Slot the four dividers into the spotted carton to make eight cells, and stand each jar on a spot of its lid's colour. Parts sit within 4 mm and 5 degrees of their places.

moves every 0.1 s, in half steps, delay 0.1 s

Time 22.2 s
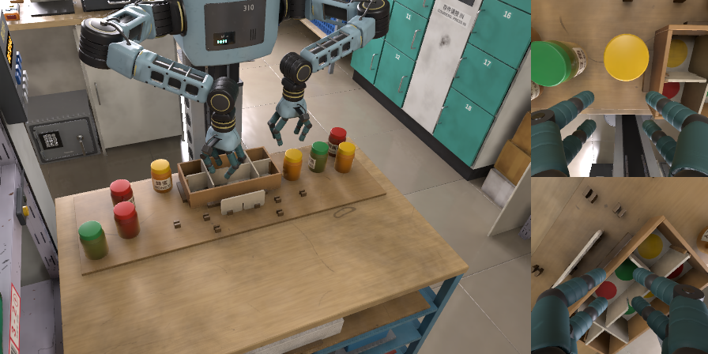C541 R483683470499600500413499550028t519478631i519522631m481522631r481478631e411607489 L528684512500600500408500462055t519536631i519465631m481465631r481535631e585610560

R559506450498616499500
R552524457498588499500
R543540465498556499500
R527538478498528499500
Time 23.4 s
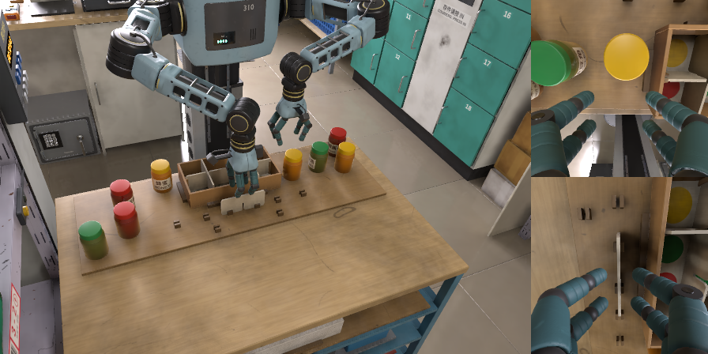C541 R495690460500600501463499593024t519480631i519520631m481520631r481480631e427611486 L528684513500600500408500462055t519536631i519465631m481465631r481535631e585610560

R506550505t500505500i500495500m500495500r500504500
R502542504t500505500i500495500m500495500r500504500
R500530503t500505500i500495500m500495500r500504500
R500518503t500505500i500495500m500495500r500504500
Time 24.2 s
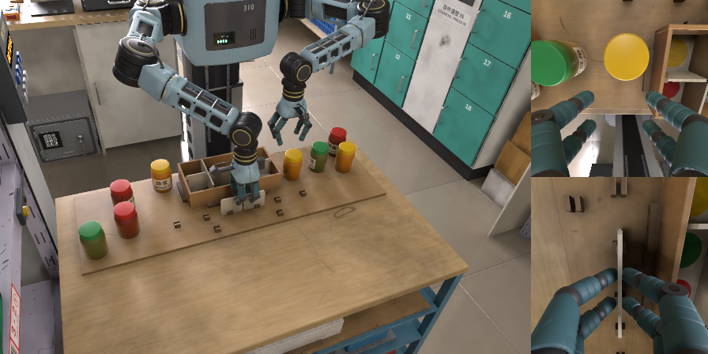C541 R497699460500600500463500593001t519492631i519509631m481509631r481489631e430616486 L528684513500600500408500462055t519536631i519465631m481465631r481535631e585610560

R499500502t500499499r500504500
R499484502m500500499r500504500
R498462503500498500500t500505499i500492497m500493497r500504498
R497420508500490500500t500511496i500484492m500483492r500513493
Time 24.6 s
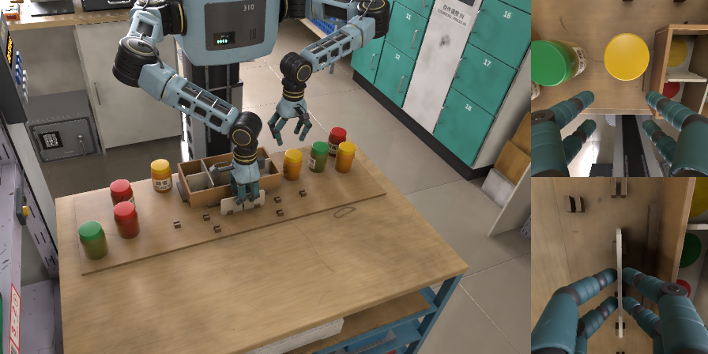C541 R497698460500600500463499593002t519491631i519509632m481510632r481492631e430616486 L528684513500600500408500462055t519536631i519465631m481465631r481535631e585610560

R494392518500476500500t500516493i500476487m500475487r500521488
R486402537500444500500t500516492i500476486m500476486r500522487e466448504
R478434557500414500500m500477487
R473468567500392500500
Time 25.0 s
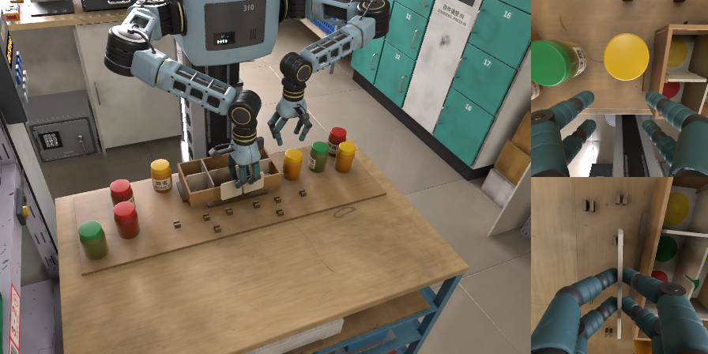C541 R496684463500600500447500585000t519493631i519508631m481507631r481492630e426610486 L528684513500600500408500462055t519536631i519465631m481465631r481535631e585610560

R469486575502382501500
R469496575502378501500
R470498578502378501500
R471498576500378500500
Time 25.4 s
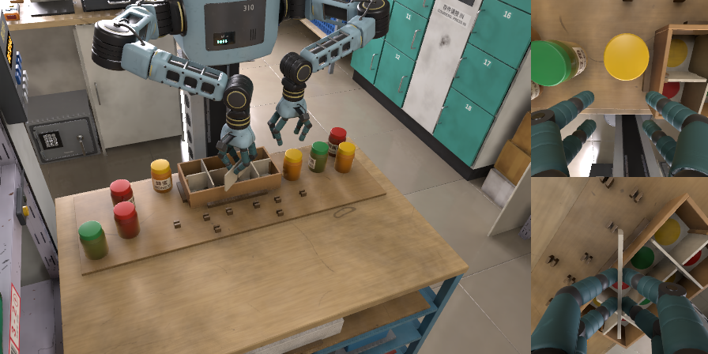C541 R491682474500600500407500538000t519493631i519508631m481507631r481493630e419607487 L528684513500600500408500462055t519536631i519465631m481465631r481535631e585610560

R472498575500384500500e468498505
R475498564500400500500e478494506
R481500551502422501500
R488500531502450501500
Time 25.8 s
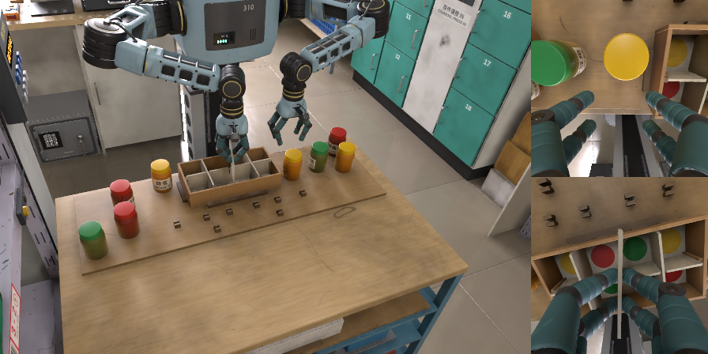C541 R487682485500600499402500478000t519493631i519508631m481507631r481493630e413607488 L528684513500600500408500462055t519536631i519465631m481465631r481535631e585610560

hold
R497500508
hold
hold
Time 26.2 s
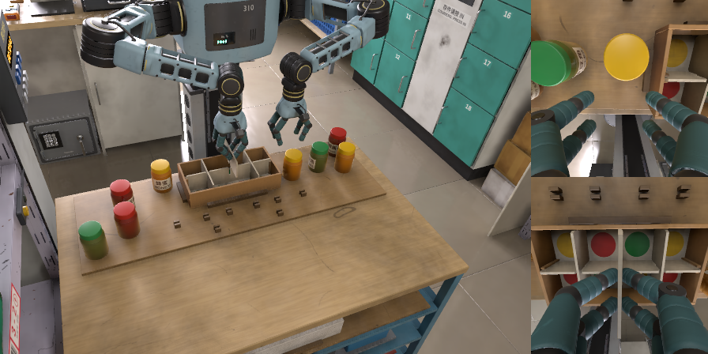C541 R486682488500600500407500463000t519493631i519508631m481507631r481493630e412606488 L528684513500600500408500462055t519536631i519465631m481465631r481535631e585610560

hold
R498508503500498500500 L505494484
R496518505500496503500 L510490465
R496536505 L517502440
R498550503 L521518425500502500500
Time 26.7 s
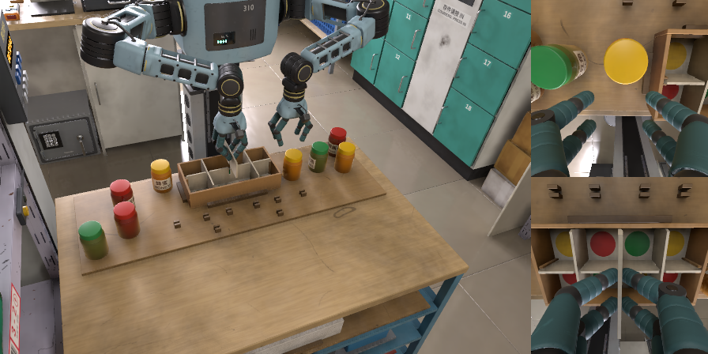C541 R485683488499600500408499462000t519493631i519508631m481507631r481493630e412607488 L529683510500600500408500462055t519536631i519465631m481465631r481535631e584610560

R498562503 L518534435
R498568503 L513542454
R499560504 L507534478
R499546504
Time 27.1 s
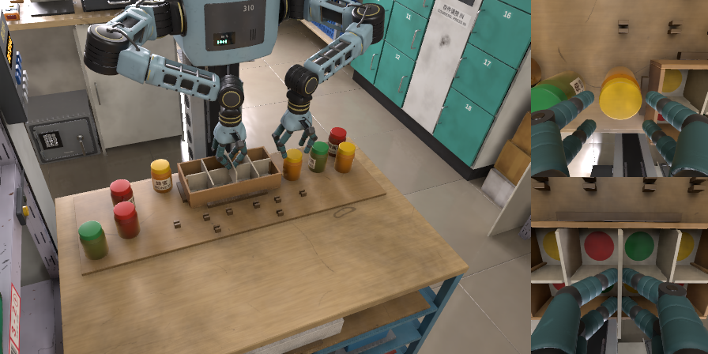C541 R485692488498600501408499461000t519493631i519508631m481507631r481493630e414611488 L532687500500600501407500462055t519536631i519465631m481465631r481535631e581613556

R500530503
R500518503
R499510502
hold
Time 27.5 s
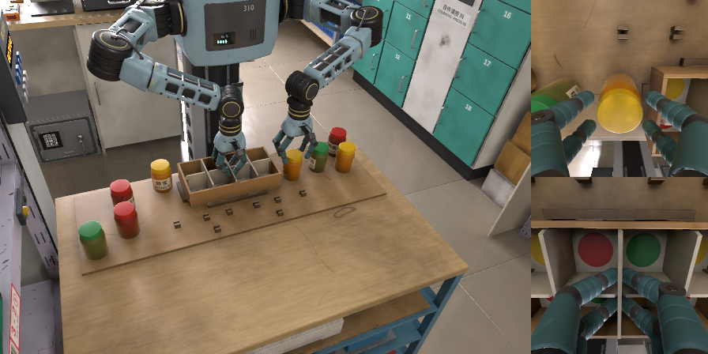C541 R485698488498600500408499461000t519493631i519507631m481507631r481493630e415613487 L532690499500600500407500463055t519536631i519465631m481465631r481535631e580614555

hold
R499502502t500512494i500482491m500483491r500516492 L500502500t500495500i500505500m500505500r500495500
R499502502500500500500t500504498i500494497m500494497r500506497 L500504500
R499500502t500499500i500501500m500501500r500499500 Lt500495500i500505500m500505500r500495500
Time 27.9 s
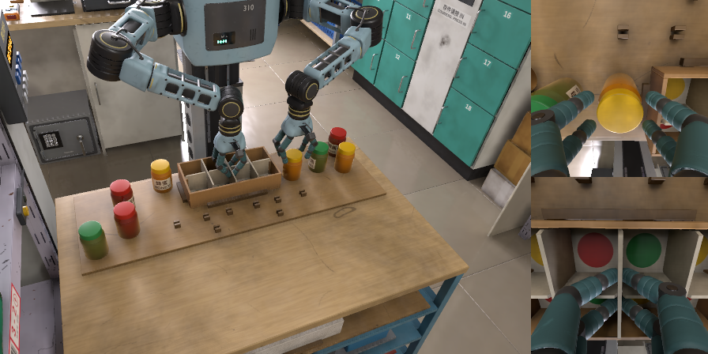C541 R485698488499600500408499461000t519493631i519508631m481507631r481492630e415614487 L532690499500600500407500463053t519535631i519466631m481465631r481534631e580614555

R499496502t500497500i500503500m500503500r500497500 Lt500495500i500505500m500505500r500495500
R499474502t500495500i500505500m500505500r500495500 L499500502t500495500i500505500m500505500r500495500
R497446500t500482500i500517500m500518500r500482500 L499500502t500494500i500505500m500505500r500495500
R485410496t500475500i500526499m500526499r500474500 Lt500494500i500505500m500505500r500495500
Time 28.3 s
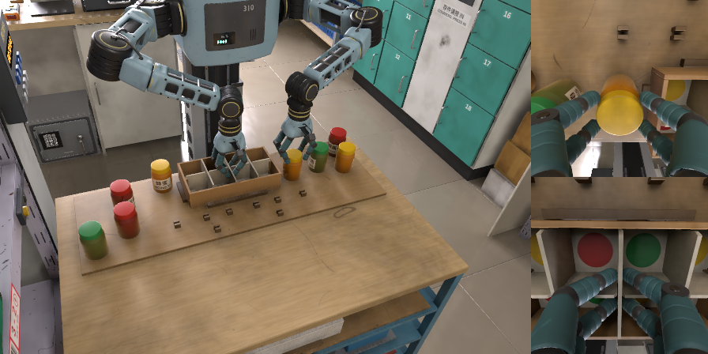C541 R485698488499600500408499461005t519490631i519511631m481510631r481489631e415613487 L532690499500600500407500463040t519528631i519472631m481471631r481528631e580615555

R466392489t500479500i500521500m500522500r500479500e446454517 Lt500499500i500501500m500500501r500495500
R427412470501500498500m500513500r500488500e414466529 Lt500495498i500507498m500507498r500492498
R387446452m500505500e391486542 L500498503t500487496i500520494m500520494r500481494
R362478440500502500500 L500484503t500479492i500531487m500532487r500470487
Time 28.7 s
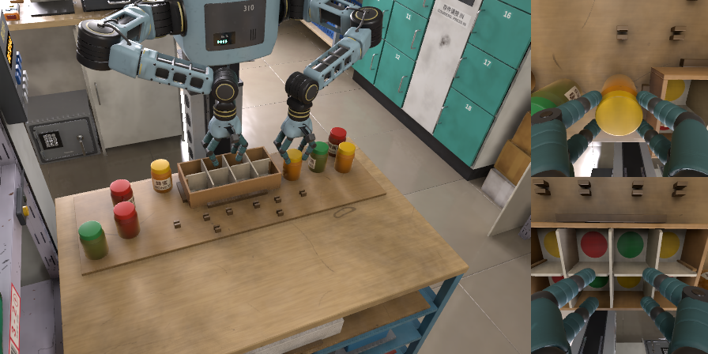C541 R481683486499600500408499461052t519466631i519534631m481534631r481466631e407607490 L532690499500600500407500463036t519525631i519474631m481473631r481525631e580615555

R345492435500502500500 L499462502t500479492i500532486m500532486r500469486
R341498434 L499424502
R338498434 L492394501
R340500436499502502500 L453394499
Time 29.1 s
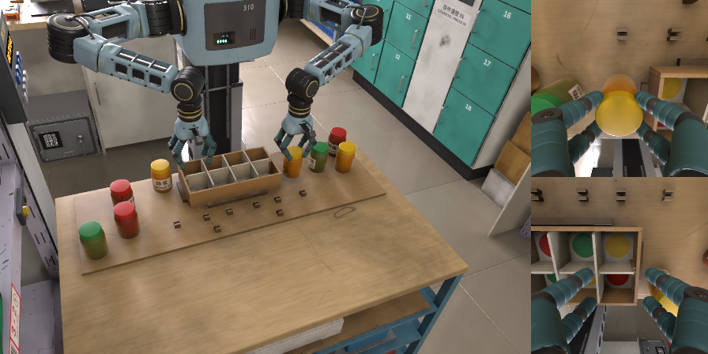C541 R458681476500600500408501461055t519465631i519535631m481535631r481465631e387609499 L532686498500600500407500462031t519523630i519476631m481476631r481524631e580613555

R341500434 L408416494e444462458
R342502435 L366450489e414476438
R347504436500502503500 L341474485e392486431
R373512449 L331490485
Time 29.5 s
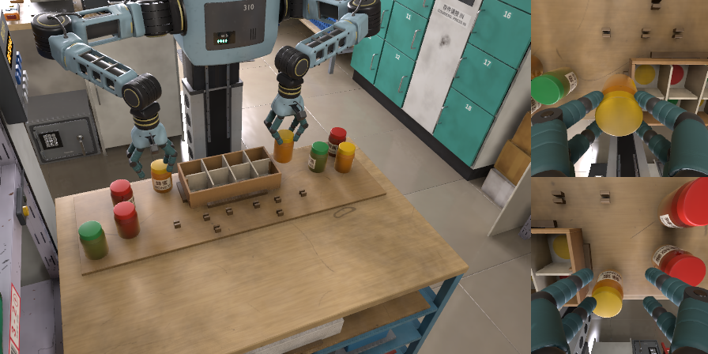C541 R434681465501600500407501462055t519465631i519535631m481535631r481465631e374614512 L521672497500600500407500463031t519523630i519476631m481476631r481524631e574606551

R404520463 L330496487
R442518480 L332498488
L341500490
L364504492
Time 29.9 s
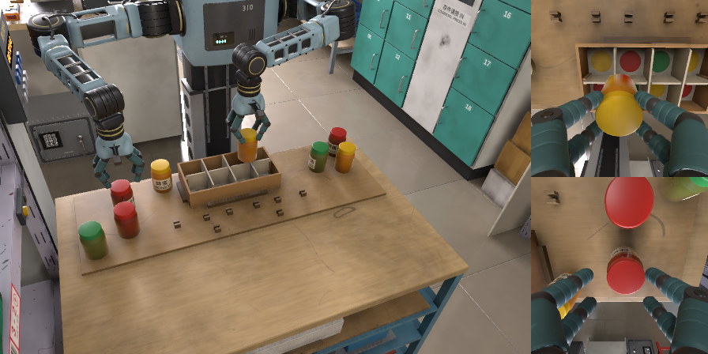C541 R417683458500600501407501463055t519465631i519535631m481535631r481465631e370616517 L494671494501600501407501463031t519523630i519476631m481476631r481524631e554606541

L395508494
L436506498
hold
L490500503
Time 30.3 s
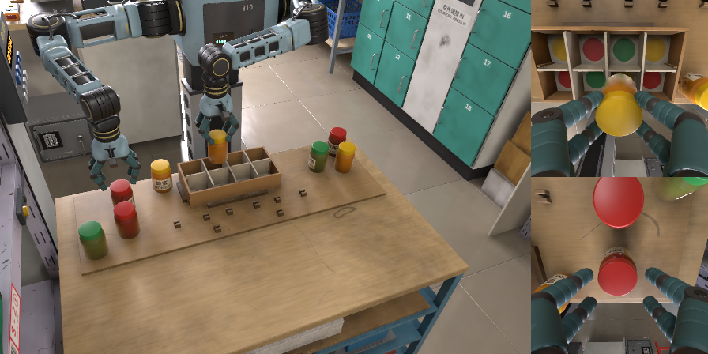C541 R415684458500600501407500463055t519465631i519535631m481535631r481465631e369616517 L476672493501600501407501463031t519523630i519476631m481476631r481524631e537608537

hold
hold
hold
R502518501t500505500i500495500m500495500r500505500 L500514503500498500500
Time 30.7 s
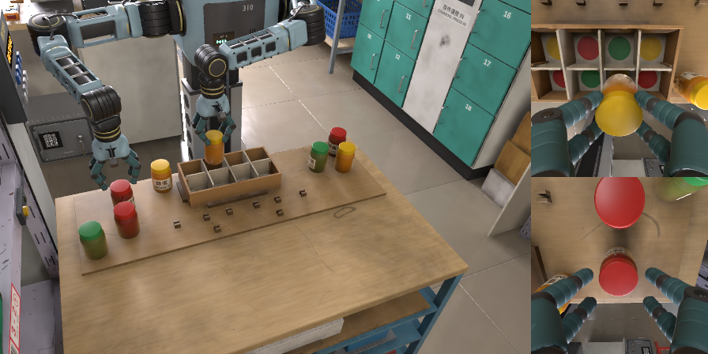C541 R416684458500600500407500463055t519465631i519535631m481535631r481465631e369616517 L474673493500600500407500463031t519523630i519476631m481476631r481524631e536609537

R504534501 L502532501503498500500
R504538501t500505500i500495500m500495500r500505500 L502556501
R504528501t500505500i500492499m500492499r500508499 L502572501
Rt500501500i500499500m500499500r500501500 L502574504
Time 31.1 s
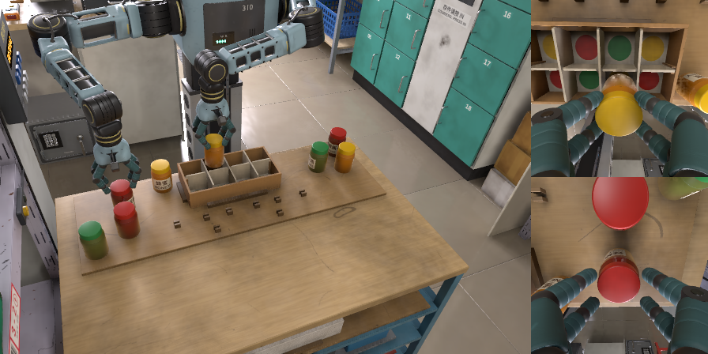C541 R416688457500600501407500463046t519469631i519531631m481531631r481469631e370616516 L474677492500600501408501462031t519523630i519476631m481476631r481524631e535611537

Ri500500499m500499500 L501566506
Ri500502500m500502500r500498500 L502546504
Ri500501500m500501500r500499500 L502530504
hold
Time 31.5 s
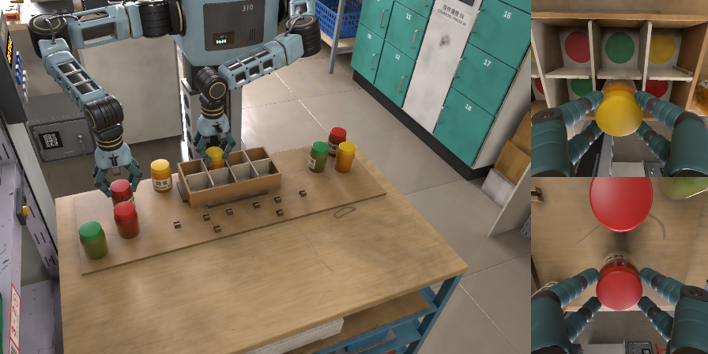C541 R416690457500600500407500463043t519470631i519529631m481529631r481471631e370616516 L474688492500600502408501462031t519523630i519476631m481476631r481524631e534617537

hold
hold
hold
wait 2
R502498501 Lt499481493i501531486m501531486r501469486
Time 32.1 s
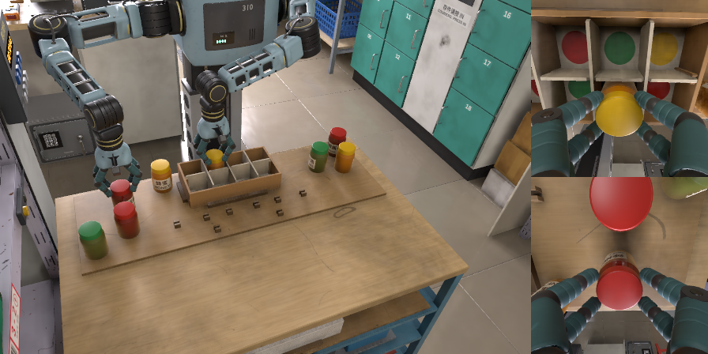C541 R416690457500600500407500463043t519470631i519530631m481529631r481470631e370616516 L474690492500600501408501462031t519523630i519476630m481476631r481524631e534617537

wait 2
R503502502t500505500i500495500m500495500r500505500 Lt500490497i501516495m501516495r501484495
Lt501500500i500499500m500501500r500501500
Rt500505500i500495500m500495500r500505500 Lt500502500i500498500m500498500r500502500
R502502501t500499500i500501500m500501500r500505500 L500496503t500504500i500496500m500496500r500504500
Rt500507498i500488497m500488497r500511497 L500474503t499510500i500490500m500490500r500510500
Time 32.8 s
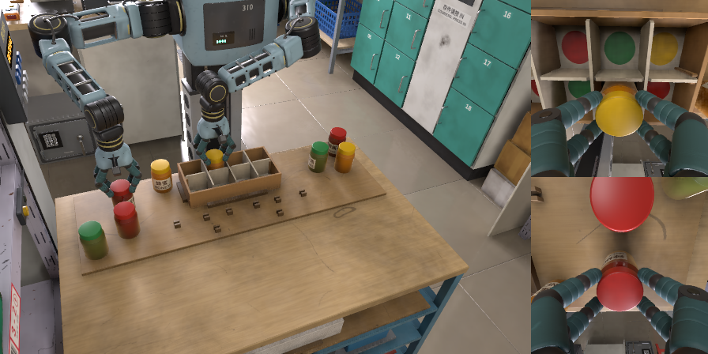C541 R416690457500600500407500463037t519474631i519527631m481527631r481474631e371616516 L474690492500600501408501462035t520525630i519474631m481474631r481526631e534617537

R500498503t500515495i500476492m500476492r500522492 L508448503t499512500i500489500m500489500r500511500
R500484503t500522492i500467486m500467486r500532486 L540426511t499508500i500493500m500493500r500507500
R500464503t500520493i500469487 L578422520497500500500i500498500m500498500
R502428504 L619440530t500500501
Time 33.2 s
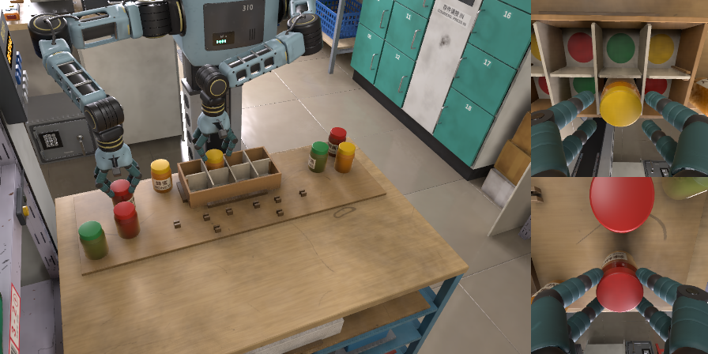C541 R416690457500600501407500463032t519476630i519525631m481524631r481476631e371616516 L475684493500600501408501462056t519536630i519464631m481464631r481535631e536614537

R508396506 L650464536
R528376522 L664484540
R556376539 L672494540
R589406562 L672500540
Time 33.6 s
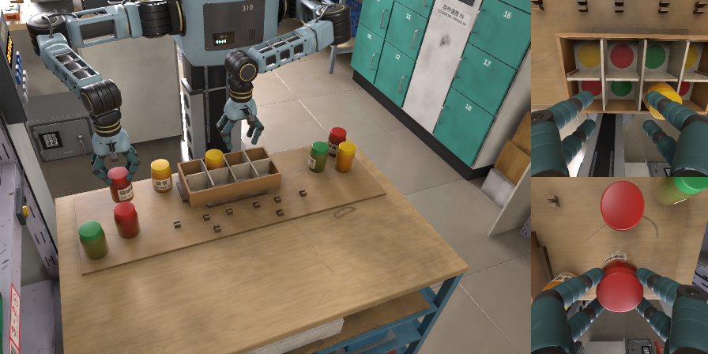C541 R417677458500600500407500463032t519477630i519525631m481524631r481477631e369616517 L496676497500600499408499462056t519536631i519464631m481464631r481536631e557608542

R614440579 L673500542
R629470591e532472459 L673500542e612492590
R636486596e542466449 L672502543
R636494596501500498500e553462442 L666510541
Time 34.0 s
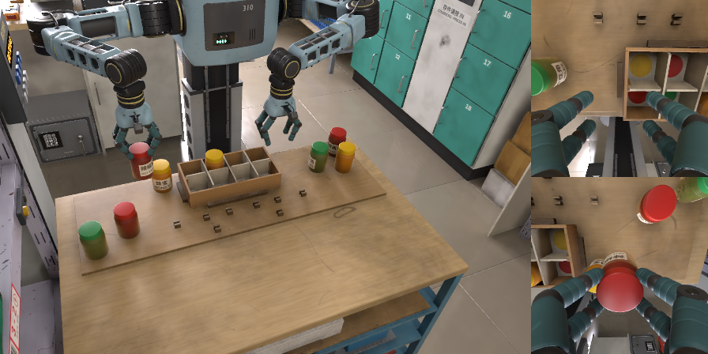C541 R433665468499600500407499463032t519477630i519525631m481524631r481477631e372613514 L522676502499600500408499462056t519536631i519464631m481464631r481536631e578607554

R628498593e564464438 L656522538
R608500579e560468446 L623536531
R585500564 L586546524
R554500542 L547538514
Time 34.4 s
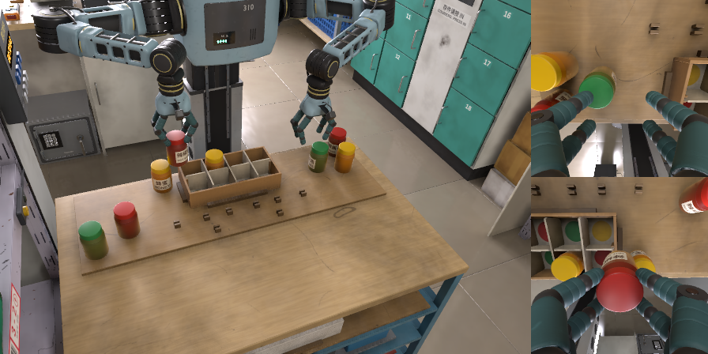C541 R453665481499600500407499463032t519477630i519525631m481524631r481477631e380607505 L547679508499600500408499462056t519536631i519464631m481464631r481536631e591607569

L521524509
hold
R501498506 L500502503
hold
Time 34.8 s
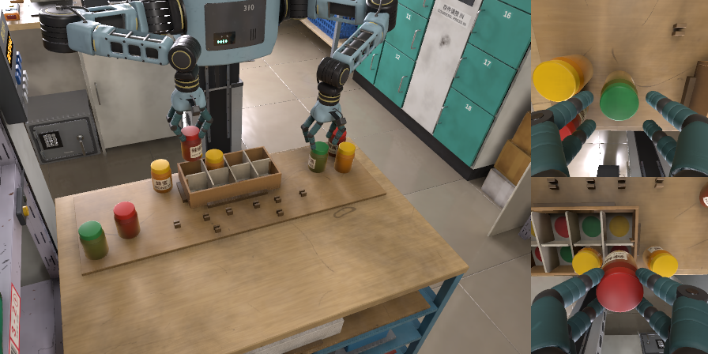C541 R460665486500600500407500463032t519477630i519525631m481524631r481477631e385606502 L553684509500600500408500462056t519536631i519464631m481464631r481536631e593610572

hold
R499518504502500501500 L502518501t500495499i500505500m500505500r500495500
R499542504500500503500 L502536501500502500500t500495499
R499568504 L500538503t500495500i500505500m500505500r500495500
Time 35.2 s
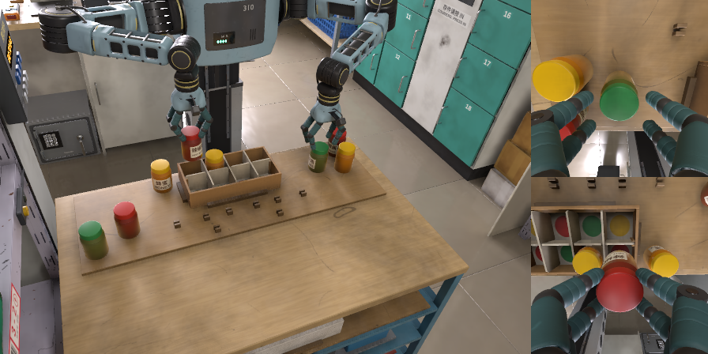C541 R459666486500600500407500463032t519477630i519525631m481524631r481477631e385606502 L553684509500600500408500462054t519535631i519465631m481465631r481535631e593610572

R499586504 L499530502t500497500i500505500m500505500r500495500
R499594504 Lt500491498i500514497m500514497r500486497
R499592504500500500500 Lt500496499i500505499m500506499r500494499
R499572504e514514488 Lt500502501i500497501m500497501r500502501
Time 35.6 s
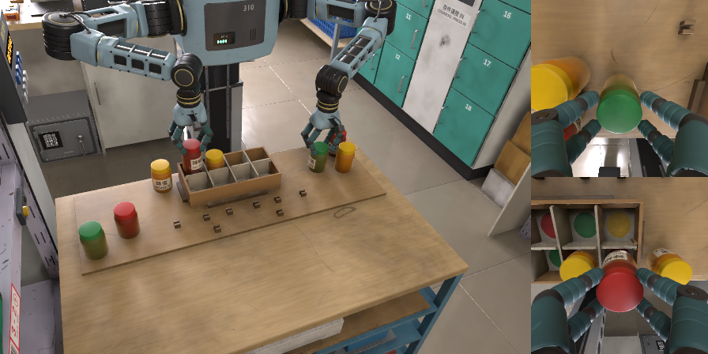C541 R459678487499600501407499463032t519477630i519525631m481524631r481477631e386609500 L553690509500600501407500463039t519528630i519473630m481473631r481527631e593612571

R499550504 Lr500504501
R499530504 Li500495501m500496501r500504501
R499516502 Li500498500m500498500r500502500
R499508502
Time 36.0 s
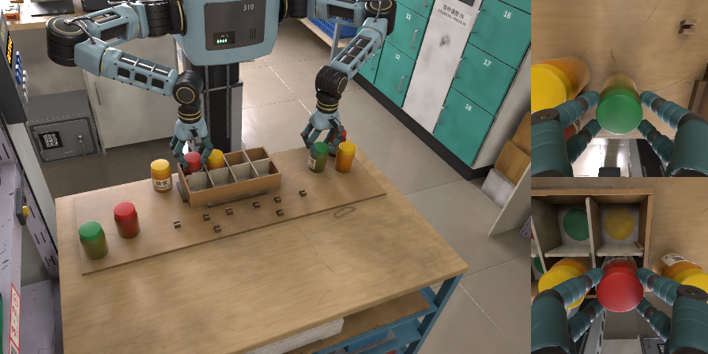C541 R459688487498600501407499463032t519477630i519525631m481524631r481477631e388611499 L553690509500600501407500463043t519530631i519471631m481471631r481529631e593612570

Li500501500m500501500
Lm500501500
Rt499518494i501469487m501469487r501530487
Ri501469487m501469487r501530487
